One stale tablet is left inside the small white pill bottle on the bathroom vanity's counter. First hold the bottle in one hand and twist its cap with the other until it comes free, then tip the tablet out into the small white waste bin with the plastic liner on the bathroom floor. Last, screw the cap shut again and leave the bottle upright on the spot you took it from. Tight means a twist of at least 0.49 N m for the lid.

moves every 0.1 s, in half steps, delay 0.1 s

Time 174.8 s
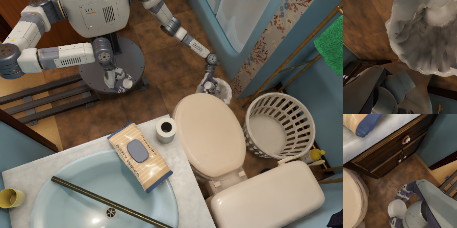C570 R468759376561576523447560441035t516521624i524571625m506570625r490543556l478542551e372703366 L594870419546517413562423517016t518494626i520457618m505470595r492475592l469438613e520806498

L495502488552518403500t499492501l489493499
L497498489550518404500t498493501m500504491r501504492l491496499
L497494496547516409500l496500500
L498496499538514425500t498491500r501504493
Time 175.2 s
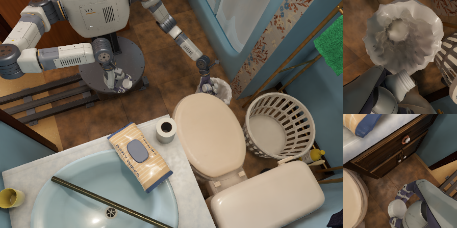C570 R468759376561576523446561441035t516521624i524571625m506570625r490543556l478542551e372703366 L593870418545518413508402484017t518494626i520456618m505469595r492475592l460432613e513809504

L498498499531510442500i500504498
L501498498519506465500t499492501
hold
hold
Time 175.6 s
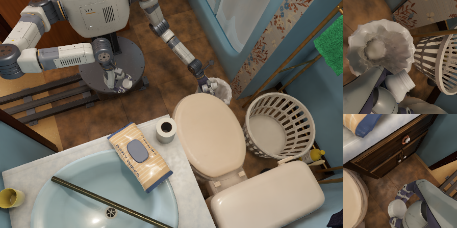C570 R468759376561576523446560441035t516521624i524571625m506570625r490543556l478542551e372703366 L593869418545518413468412465015t518493626i521456618m505469595r492475592l459433613e503812500

hold
L499488502499500497500
L500472504501504494500
L499448506501508489500
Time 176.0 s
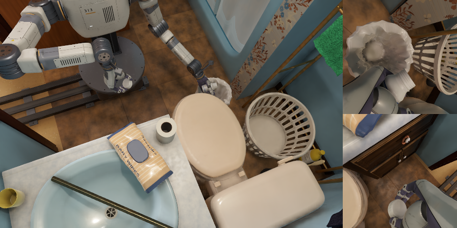C570 R468759376561576523447560441035t516521624i524571625m506570625r490543556l478542551e372703366 L593869418546517413466413465018t518496626i521455618m505469595r492475592l459433613e502813499

L501426507501512485500
L500404509501516480500e511484563
L499388511502520479500
L499380511503522477500
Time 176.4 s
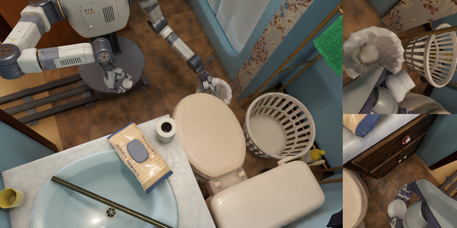C570 R468759376561576523447561441035t516521624i524571625m506570625r490543556l478542551e372703366 L593856419541514410456417467018t518496626i521455618m505469595r492475592l459433613e502811507

L495382509502522476500
L486390501503522474500e525468559
L473400492503524474500
L454414475503524474500
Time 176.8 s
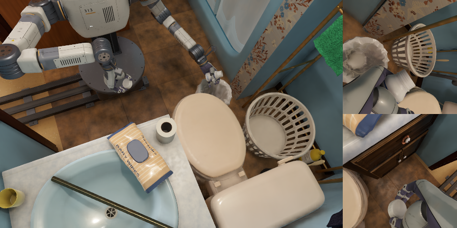C570 R468759376561576523447561441035t516521624i524571625m506570625r490543556l478542551e372703366 L591831420528510405437427473018t518496626i521455618m505469595r492475592l459433613e508804522

L438428464502526471500
L425440453503526470500
L417444448503528470500e492500507
L414446445503528470500e496500503
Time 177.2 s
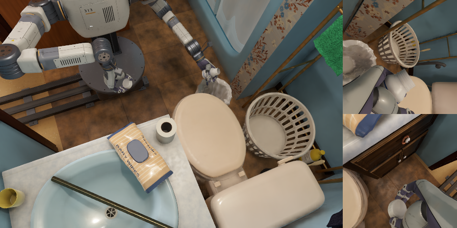C570 R468759376561576523447561441035t516521624i524571625m506570625r490543556l478542551e372703366 L580819414515508402422439483018t518496626i521455618m505469595r492475592l459433613e506803525

L412446444503528470500e502500501
L414446445503528470500e504500493
L414446445503528470500e509500491
L414446445503528470500e517500486
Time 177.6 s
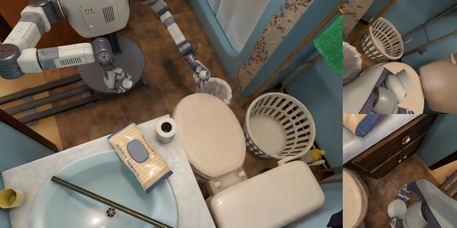C570 R468759376561576523447560441035t516521624i524571625m506570625r490543556l478542551e372703366 L563809404499509400410456497018t518496626i521455618m505469595r492475592l459433613e506804524

L414446445503526470500e523502483
L414450449505528469500e527500483
L411454454505528469500e530498482
L412462461503528470500e529496484
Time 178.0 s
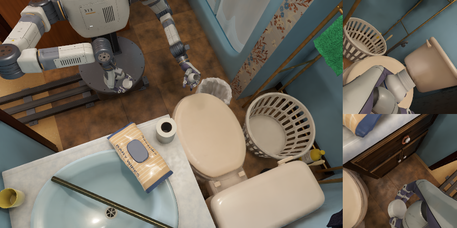C570 R468759376561576523446560441035t516521624i524571625m506570625r490543556l478542551e372703366 L546799393484513402404476513018t518496626i521455618m505469595r492475592l459433613e509804521

L412470466503528470500
L412474469503528470500
L412476473504528471500
L410476474504528471500
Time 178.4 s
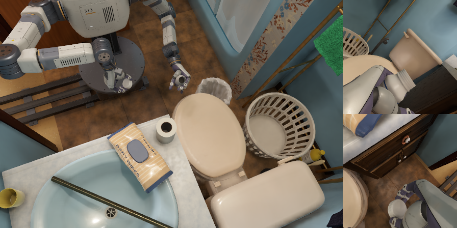C570 R468759376561576523446560441035t516521624i524571625m506570625r490543556l478542551e372703366 L528793386470520407405495530018t518496626i521455618m505469595r492475592l459433613e514804518

L410478474504528471500e539492469
L410476472503528470500e541492461
L410476472504528468500e544490453
L410476472504528468500e541492445
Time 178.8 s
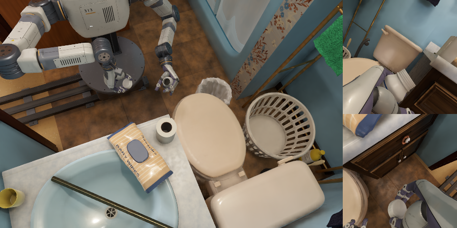C570 R468759376561576523446560441035t516521624i524571625m506570625r490543556l478542551e372703366 L510789381458530414412512547018t518496626i521455618m505469595r492475592l459433613e520803512

L410476474504528471500e539494437
Rt503537487m500485495 L410476474504528471500e536494429
L410476474504528471500e533492422
L418478476504524472500e526492423
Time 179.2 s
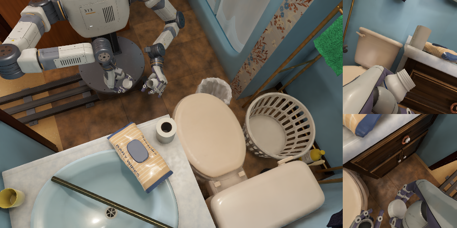C570 R468759376561576523446560441035t516521624i524571625m506570625r490543556l478542551e372703366 L493784376451541423426527562018t518496626i521455618m505469595r492475592l459433613e527802500

L428480477503522477500
L449486484502516483500
L466490491501512489500
L484496496501506494500
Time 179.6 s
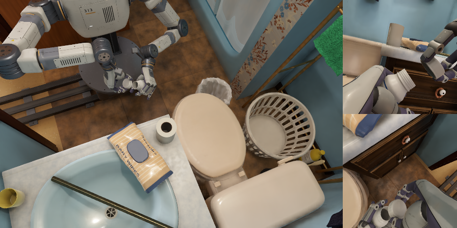C570 R468759376561576523446560441035t515521624i524571625m507571625r490543556l478542551e372703366 L478781372448551431441537572018t518496626i521455618m505469595r492475592l459433613e531801487

hold
hold
hold
R502508501502500496500
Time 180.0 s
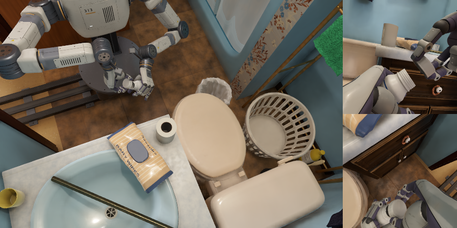C570 R468759376561576523447560441035t515521624i524571625m507571625r490543556l478542551e372703366 L476781372448553433444538574018t518496626i521455618m505469595r492475592l459433613e531801484

R506516501504500493500
R514526503505500491500
R518530505505500491500
R521530507
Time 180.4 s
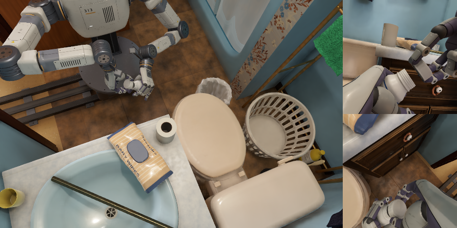C570 R469761376563573524449563442035t515521624i524571625m507571625r490543556l478542551e372706365 L476781372448553433444538574018t518496626i521455618m505469595r492475592l459433613e531800485

R519524508502500496500
R515516506
R510510503
hold
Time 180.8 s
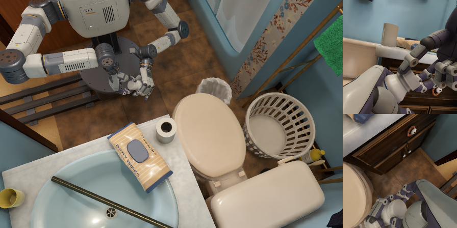C570 R473766378566571525451566443035t515521624i524571625m507571625r490543556l478542551e374709364 L476781372448553433444538574018t518495626i522455618m505469595r492475592l459433613e531801485

hold
R502502501507506499500
R502504501518512501500
R502504501530526507500
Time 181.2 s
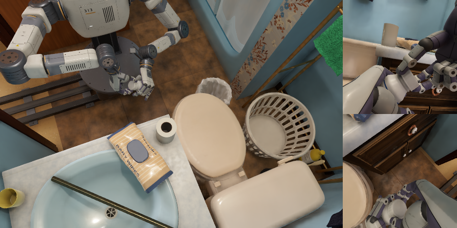C570 R474766378566571526450567444035t515521624i524571625m507571625r490543556l478542551e375709364 L477781372447552433444538574018t518495626i522455618m505469595r492475592l459433613e531801485

R502502501543540514500
R503502504556558523500
R503502504569570528500
R503502504577576530500e525526495
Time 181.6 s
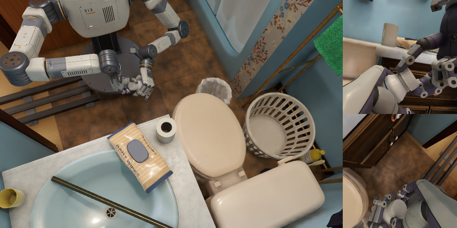C570 R474766378567569527435572476035t514521624i524571625m507571625r490543556l478542551e377712363 L477781372447552433444538574018t518495626i522455618m505470595r492475592l459433613e531800485

R502500501579580531500
R502500501579580531500t505536487m499483494
R504500502579580531500
R504500502579580531500
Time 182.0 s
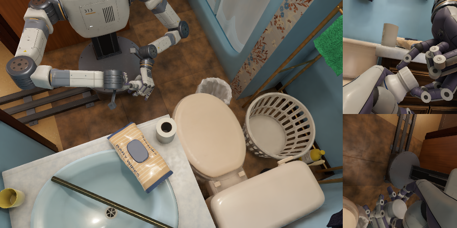C570 R474766378567569527428552546035t515521624i524571625m507571625r490543556l478542551e381717362 L477781372447552433444538574018t518495626i522455618m505470595r492475592l459433613e531801485

R502500501579580531500
R503500499577580530500
R503502499579582531500e447544501
R503502499579580531500
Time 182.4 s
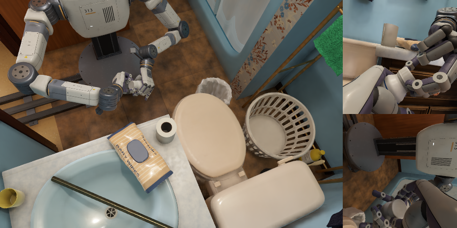C570 R474766378567569527459503591035t515521624i524571625m506570625r490543556l478542551e376727361 L477781372447552433444538574018t518495626i522455619m505470595r492475592l459433613e531800485

R503502499577580530500
R501502498577580530500 L497500501
R501502498577582530500
R500502500578582533500
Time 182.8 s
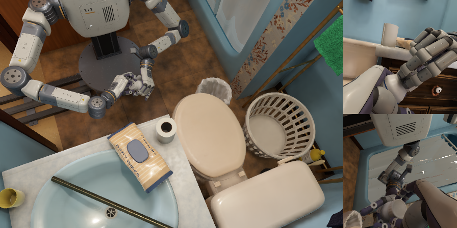C570 R474766378567569528512453587035t516521624i524571625m506570625r490543556l478542551e365734362 L477781372447552433444538574018t518495626i522455619m505469595r492475592l459433613e531800485

R500502500578582533500
R500502500578580533500
R501502498578582533500
R501502498576582532500
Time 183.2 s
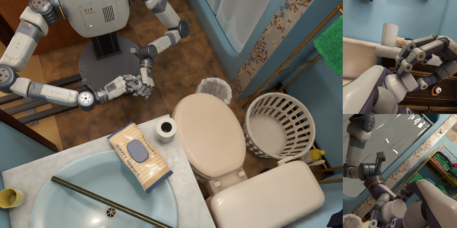C570 R474766378567569528563427527035t516521624i524571625m506570625r490543556l478542551e347737367 L476781372447552433444538574018t518495626i522455619m505469595r492475592l459433613e531800485

R500502500574580531500
R500504500569570528500
R500504500557558524500
R500502500534536516500
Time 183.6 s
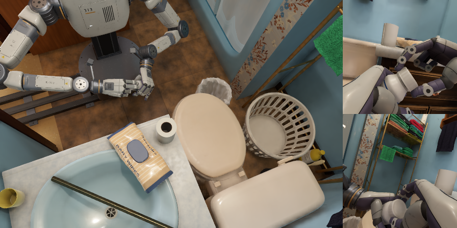C570 R474766378567568528574441466035t516521624i524571625m506570625r490543556l478542551e343735369 L476781372447552433444538574018t518495626i522455619m505469595r492475592l459433613e531800485

hold
R500502500
hold
hold
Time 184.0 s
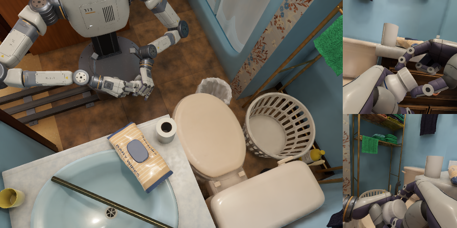C570 R474766378567569528570453446035t514521624i524570625m506571625r490543556l478542551e343734368 L476781372447552433444538574018t518495626i522455619m505470595r492475592l459433613e531800485

R500502500514516508500t507545481i497475491m500479492
R500502500527530512500t508547479i497474490m499478491
R502500501537538515500
R502502501537538515500t510548478
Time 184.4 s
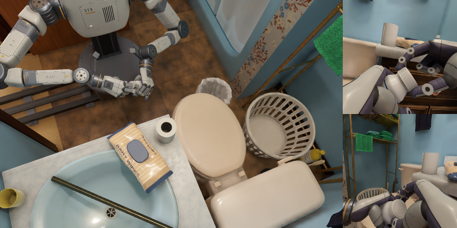C570 R474766378567569527566460437034t512521624i526569625m507571625r490543556l478542551e344734368 L476781372447552433444538574017t519495626i522455619m505470595r492475591l459433613e531800485

R500502500539538516500
R500502500539538516500t515548478m499476490
R500502500539540516500
R500502500538540518500t520548478
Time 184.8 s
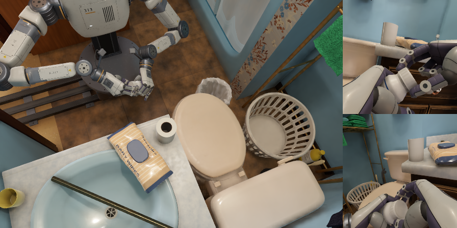C570 R474766378568568528549487414033t505522623i526567624m506572625r490543556l478542551e350733366 L476781372447553434444537574017t519494626i522455619m505470595r492476591l459433613e531800485

R500502500540540519500t522548477
R500502500539538516500t525548477m499475489
R499502502535534515500e535478489 Le496504503
R499502502529528513500t527548477i494477491m498474489
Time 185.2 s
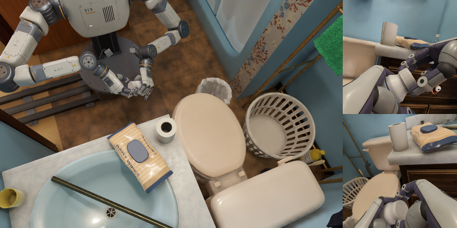C570 R474766378567569527529509405032t502522623i526567624m507572625r490543556l478542551e355731364 L476781372447553434445537575016t520494626i522455619m505470595r492476591l459433613e531800485

R499502502519518510500
R499504502511510506500
Rm499472488
hold
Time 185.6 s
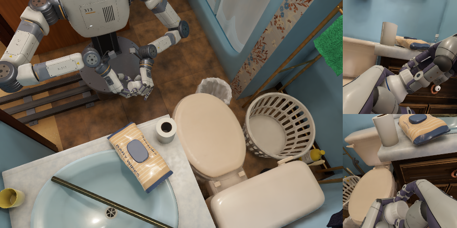C570 R474766378567569527517521404033t504523623i524566624m506573626r490543556l478542551e359728363 L476781372446553435445537575016t520494626i522455619m504471595r492476591l459433613e532800485

hold
R500502500480478491500t525545479i496479492m497473488
R500502500458454482500t525543481i496480493m497474489
R497502501450446480500t524542482i496481493m498476490
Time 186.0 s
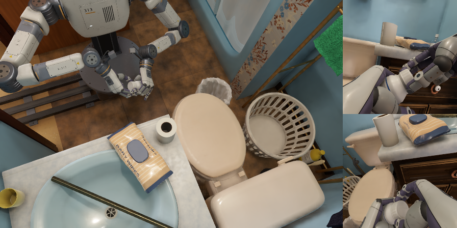C570 R474766378567569527521517404033t505522623i524567624m507573626r490543556l478542551e358729363 L476781372447553434445537575016t520493626i522455619m504471595r492476591l459433613e532800485

R497502501458456482500t520541483m499478491e457520516
R501502503474474488500t516540483i497479493m499480492
Rt512539484i497479493
R501500503498498499500t508538485m500483493
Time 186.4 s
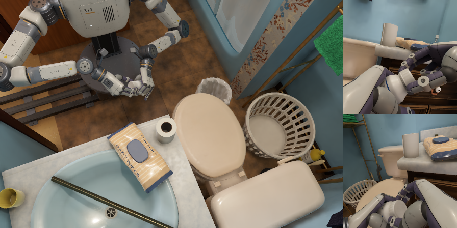C570 R474767378567569527549486414034t522521624i523570625m505570625r490543556l478542551e348733366 L476781372447552434445538574016t520493626i522455619m504471595r492476591l459433613e531800485

Rt506537486
Rt505537486i498480493
Rt504536487i498480494 Lt499496501i499503499m500502497r500502497l500499500
Lt501500500i500499500m500501500r500501500l500499500
Lt500502500i501498500m500498500r500498501l501497500
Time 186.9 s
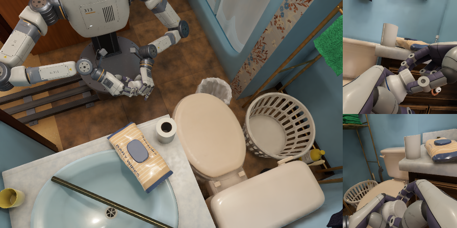C570 R474767378567569527550485414034t521521624i522570625m504570625r490543556l478542551e348733366 L476781372447552433444538574018t520495626i522454619m504471596r492475592l459433613e531800485

Rt504536487i499480494m501483493 Lt499502500i501497500m500497501r499498499l501494500
Lt497506500i503481504m501483511r498485510l505490499
Rt503536487 Lt496508499i502461508m501445526r495440527l511480496
Lt495512497i499443502m500418521r494415521l509467489
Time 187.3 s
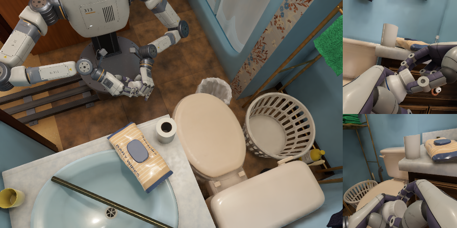C570 R474767377567569527549486414033t522522624i523570625m505570625r490543556l478542551e348733366 L476780372447552433444538574038t519503626i524440622m504459605r491464601l463426613e531800485

Rt499535487 Lt496511496i498464500m500449512r498436511l506470488
Lt496509497i497487498m498478501r502476500l502482492
Rt497535488 Li498498499m499499501l501495497
hold
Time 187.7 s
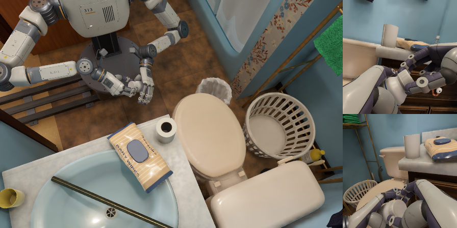C570 R474767378567569527549486414033t523522624i523570625m505570625r490543556l478542551e349733366 L476780372448552433444538573096t514517621i522397625m505395625r487392621l471395602e531800485

Rt497535488 Lt500499500m499499500l500501500
R502498501 Lt501497501
Rt497536487 Lt501496502
Lt502495502r500499500
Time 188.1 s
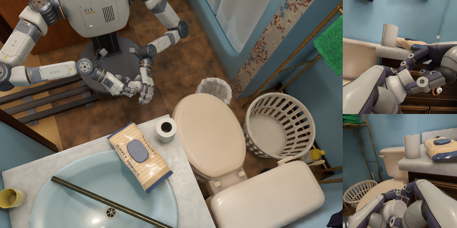C570 R474767378567569527549486414034t520521624i523570625m505570625r490543556l478542551e349733366 L476781372448552433444538573096t513518621i521395624m504394625r487394622l472396602e531800485

Lt502495502l500499500
Lt501495502
Rt499535487 Ll500500501
L504498502t501497501
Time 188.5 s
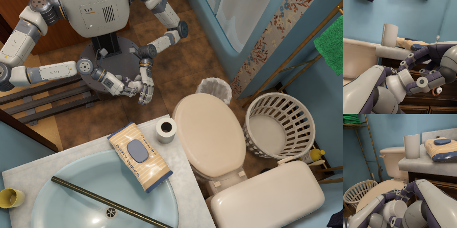C570 R474767378567569527549486414034t518522624i523570625m505571625r490543556l478542551e349733366 L476781372448552433444538573096t515513623i521395624m504394625r487393622l471395602e530801485

L507494508t501498501
R497496496499500502500 L514488517
R492488489500500504500 L523480528l500499499
R482476474498502508500 L535472540t499500500
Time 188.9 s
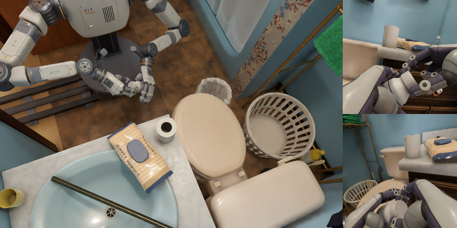C570 R474767377567569527549486414034t516521624i523569625m505571625r490543556l478542551e349733366 L478779374448553433444538573096t516511624i521395624m504394625r487393622l472397603e532800486

R469462456497504514500t501536488i498482495m501481493 L547468548t499502499l500498499e558454549
R458448439495508522500 L558468552e566438563
R451436426493508526500 L570474551e567422577
R446430419493510530500 L576480548e563412586
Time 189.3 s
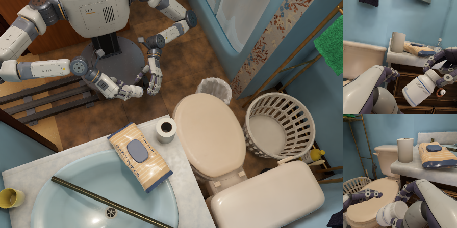C570 R467759368560577523547489413034t512520624i523568625m506571625r490543556l478542551e345723368 L488773383448553433444538574096t515512623i521395624m504394625r487393622l472396602e542791495

R443428417493510530500t505537487i498484495 L573486542e552410585
R441428416493510530500 L562490533e537418570
R443428417493510530500 L544494524e523440551
R444428415493510530500t507537487 L526496514e512464529
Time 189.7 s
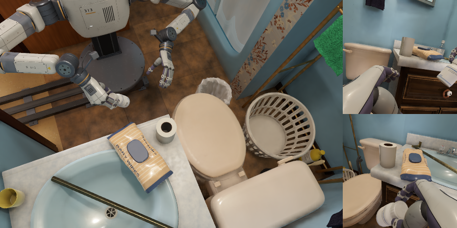C570 R456746352545588516543494410034t511520624i523568625m506571625r490543556l478542551e340709373 L501770391448553433444538574096t515512623i521395624m504394625r487393622l472396602e552775510

R445430416493510530500 Le505484512
R444430415493510530500
R444434415493510530500
R442440414494508528500
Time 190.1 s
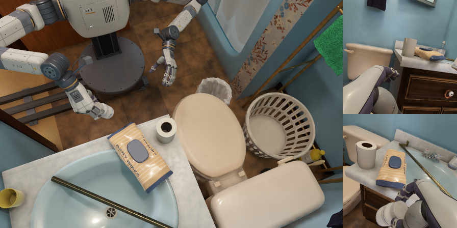C570 R444733335528596509538498408034t512520624i523568625m506571625r490543556l478542551e341701375 L503770392448553433444538574096t515512623i521395624m504394625r487393622l472396602e554770514

R443452412495508527500t507537487e522474501
R439468410494508524500e518480501
R437486407494508520500e515492497
R435500406495506518500e513502493
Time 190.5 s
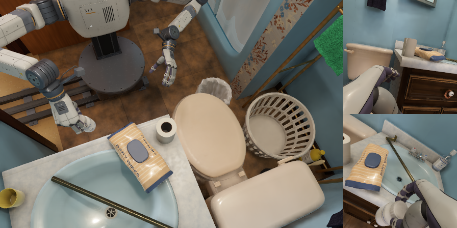C570 R432725318511599505533501406035t514520624i523568625m506571625r490543556l478542551e345696375 L503770392448553433444538574096t515512623i521395624m504394625r487393622l472396602e553770514

R436508404496504516500e514508491
R441512411495504513500e517506489
R449516422496504512500
R459518441495504509500
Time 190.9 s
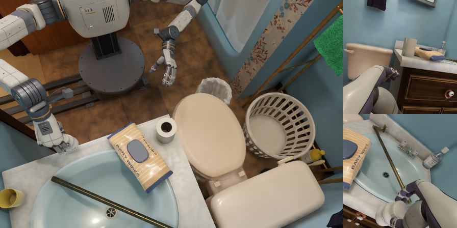C570 R420727301502600503530502405035t514520624i523568625m506571625r490543556l478542551e348697374 L503770392448553433444538574096t515512623i521395624m504394625r487393622l472396602e553770514

R473524461496502507500
R485528478498502504500
R493526492
R498524499
